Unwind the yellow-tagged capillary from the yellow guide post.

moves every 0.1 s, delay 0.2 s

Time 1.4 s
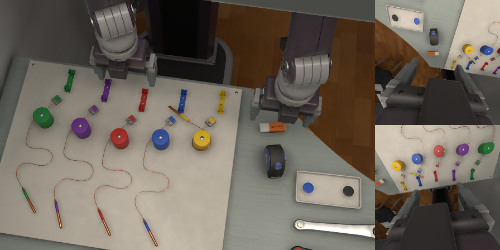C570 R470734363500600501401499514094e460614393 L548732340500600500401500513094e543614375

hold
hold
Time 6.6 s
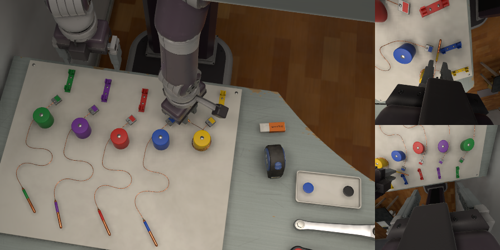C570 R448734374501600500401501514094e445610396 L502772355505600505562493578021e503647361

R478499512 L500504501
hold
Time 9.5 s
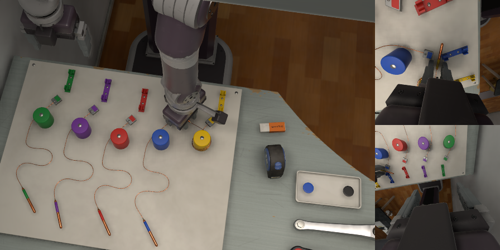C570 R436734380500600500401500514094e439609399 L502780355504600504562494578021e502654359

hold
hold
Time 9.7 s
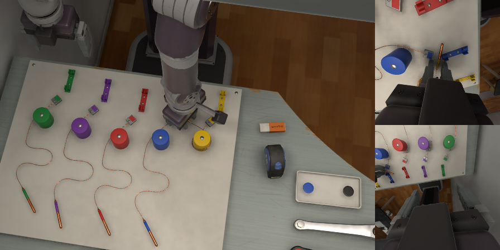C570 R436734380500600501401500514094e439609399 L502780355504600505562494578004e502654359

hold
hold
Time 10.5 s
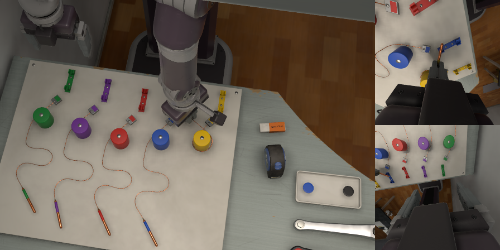C570 R436734380500600501401500514094e439609399 L505770355511599508576487563004e502645359

L523493508513543494500
L526494505513544494500
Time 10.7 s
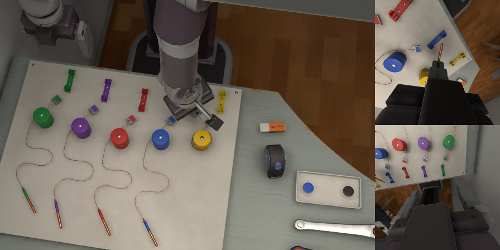C570 R436734380500600501401500514094e439609399 L509768357518598513591479536005e503643360

L527495501513544494500
L529495497513544495500
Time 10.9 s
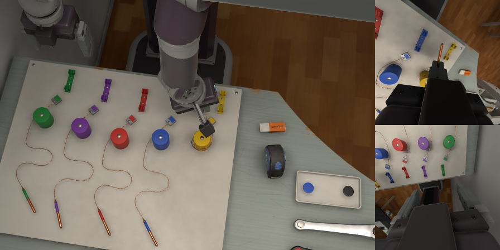C570 R436734380500600501401500514094e439609399 L514767358527595515596473502004e503644359

L529495491513544495500
L528495486512543495500
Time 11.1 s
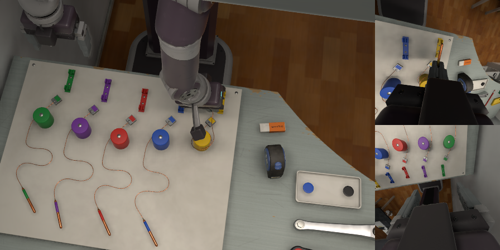C570 R436734380500600500401500514094e439609399 L521766358535593514590471467004e504644359

L526494480511543496500
L524494474510544496500
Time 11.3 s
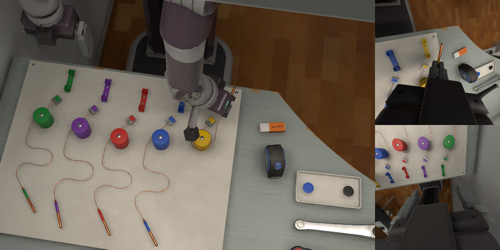C570 R436734380500600500401500514094e439609399 L527765354542590509572473437004e506645358

L519495469508544496500
L513495464507544496500
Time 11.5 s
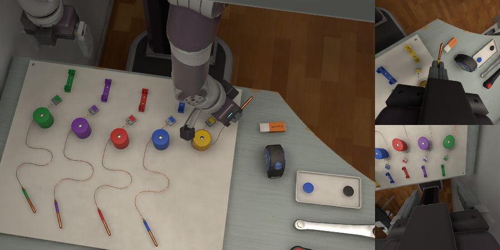C570 R436734380500600500401500514094e439609399 L532764349546589502547477414004e508644357

L506495460506545496500
L499495459505544497500
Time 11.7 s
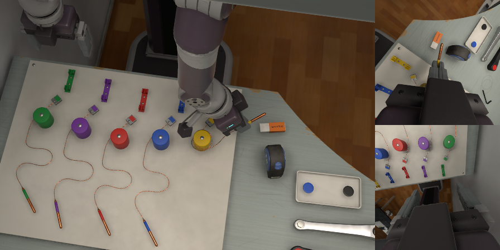C570 R436734380500600500401500514094e439609399 L535763341548587491515482403005e510644356

L491495457503545497500
L483495459502545496500
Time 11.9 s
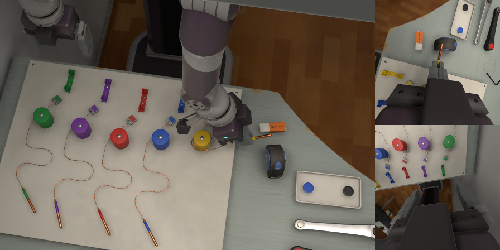C570 R436734380500600500401500514094e439609399 L535762332545587479481486403005e512644356

L475496462501545496500
L468496466500544496500
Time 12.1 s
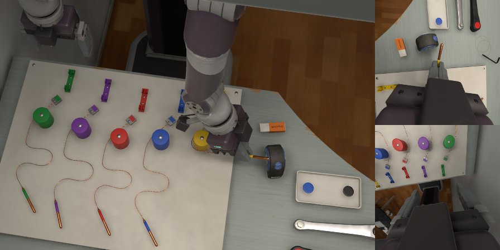C570 R436734380500600500401500514094e439609399 L532761322539586467449490415005e513644355

L461497472500544496500
L456498479500544495500
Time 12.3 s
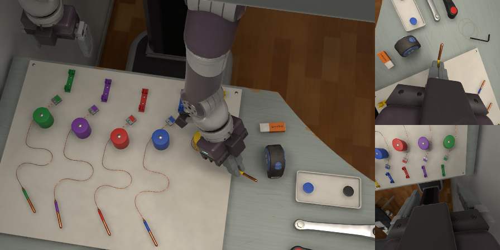C570 R436734380500600500401500514094e439609399 L525760315529585456423493436005e513644356

L453498487499544495500
L451498494499543495500
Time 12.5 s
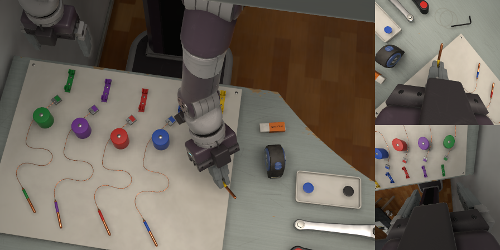C570 R436734380500600500401500514094e439609399 L516760310516584448406497465005e511645356

L449498503499544494500
L450499512499543495500
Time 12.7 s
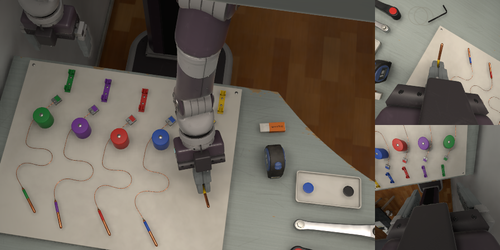C570 R436734380500600501401500514094e439609399 L505760308503583445400502497005e509645357

L451499520499543495500
L455499528499543495500
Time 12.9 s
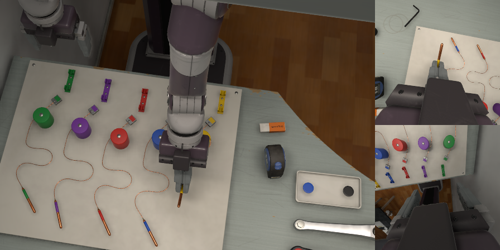C570 R436734380500600501401500514094e439609399 L494760310489583445405507529005e507645358

L460499536499543495500
L466498542499543496500
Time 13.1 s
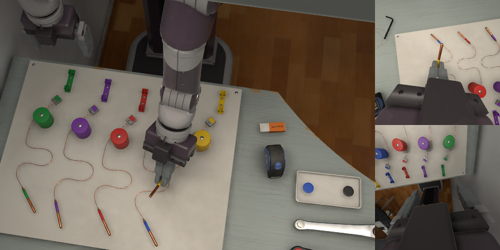C570 R436734380500600501401500514094e439609399 L484760316476583450419512558005e504644360

L473498548500543497500
L479498553500543497500
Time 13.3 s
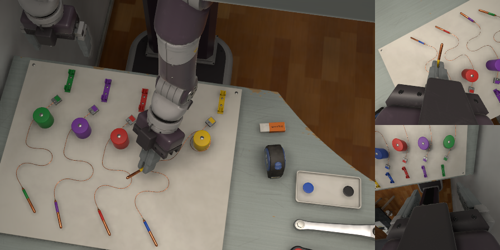C570 R436734380500600501401500514094e439609399 L476759324465584458442516580005e503643361

L488497556501542498500
L497497558501542499500
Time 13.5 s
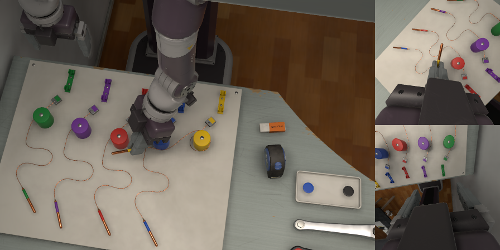C570 R436734380500600501401500514094e439609399 L471759335456585471471518594005e502642362

L506497558502542500500
L515497557502541501500
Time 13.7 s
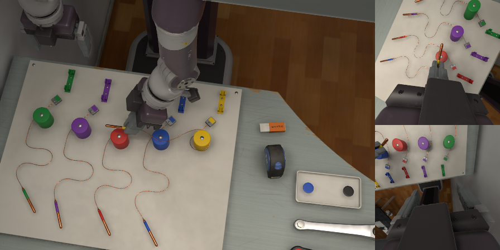C570 R436734380500600501401500514094e439609399 L470758347450586486502518598005e503640363

L524497554502540503500
L532497553502540504500
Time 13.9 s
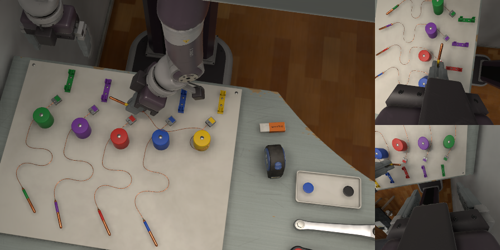C570 R436734380500600501401500514094e439609399 L473758360448586502532517593005e505639363

L541497548501539505500
L549497541500537505500
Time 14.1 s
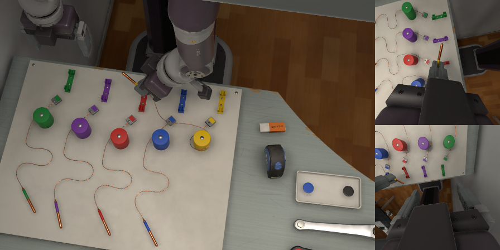C570 R436734380500600501401500514094e439609399 L480757371449584518558518579005e509640361

L555498532497535506500
L554498523496531507500
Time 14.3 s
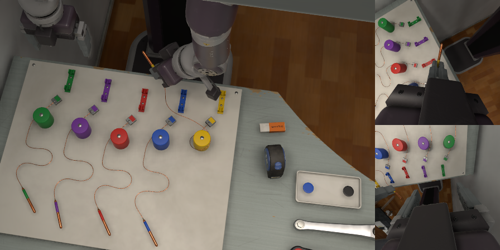C570 R436734380500600500401500514094e439609399 L490756380453582532577522560005e517640358

L534499514498519504500
L512500506499507501500
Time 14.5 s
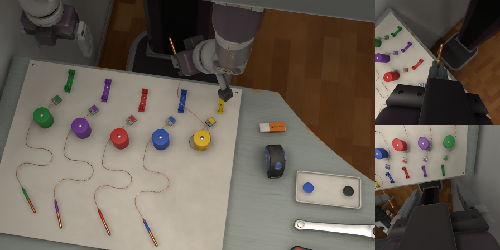C570 R436734380500600500401500514094e438609399 L502756384456581539587529539005e526641356

hold
hold
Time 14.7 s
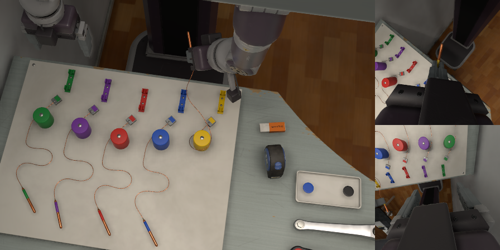C570 R436734380500600501401500514094e439609399 L505756386457581541589530534005e529641355

hold
hold
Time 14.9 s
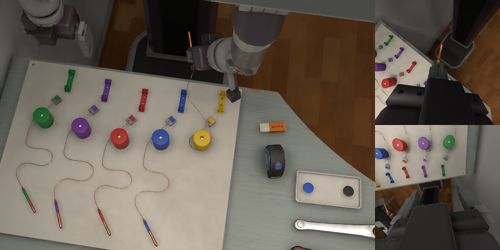C570 R436734380500600500401500514094e439609399 L505756386458581541589530533005e528641355

L502499502
hold
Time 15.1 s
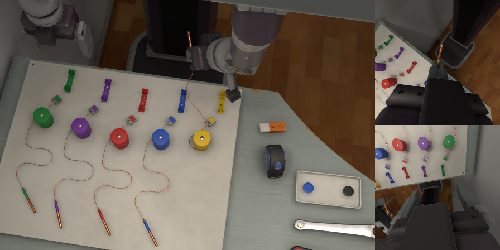C570 R436734380500600501401500514094e439609399 L505756386458581541589530533005e528641355

hold
L500500501
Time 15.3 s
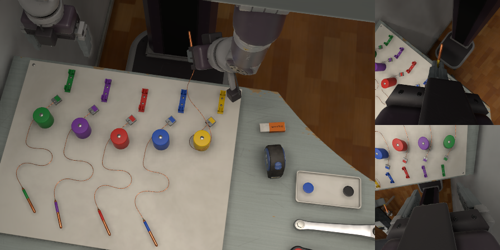C570 R436734380500600501401500514094e439609399 L505756386458581541589530534005e529641355

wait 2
L527499501494513504500
L553498500488525509500
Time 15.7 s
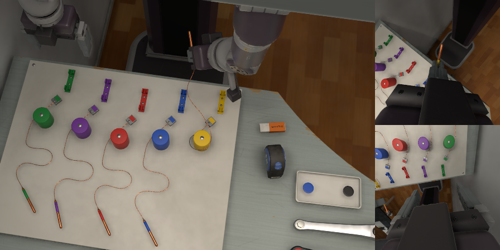C570 R436734380500600501401500514094e439609399 L505756386458581541589530534005e529641355

L561498495483528509500
L560499488480528508500
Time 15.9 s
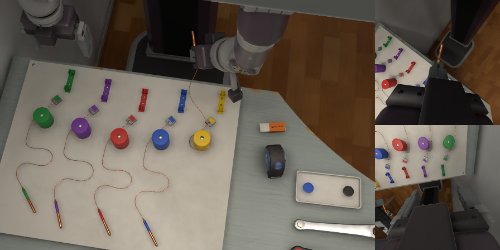C570 R436734380500600500401500514094e438609399 L513756386459581541591536519004e541640355

L555499480479529506500
L550498473477531504500
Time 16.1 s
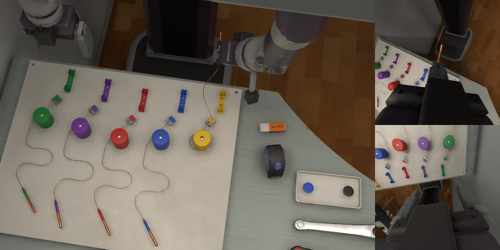C570 R436734380500600501401500514094e439609399 L527755384461584538590544495005e553637358

L545498465477532502500
L541497460478533500500
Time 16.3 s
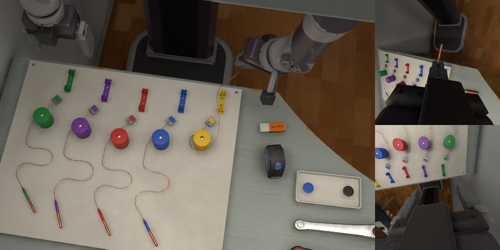C570 R436734380500600500401500514094e439609399 L539755379465588532583545468005e560634362

L536497454479534498500
L530496450480533497500
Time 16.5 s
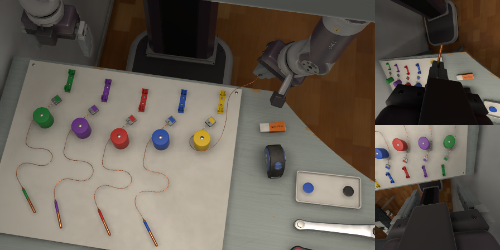C570 R436734380500600501401500514094e438609399 L549755371470592524571538441005e563632364

L522495447481534497500
L515495445482534496500
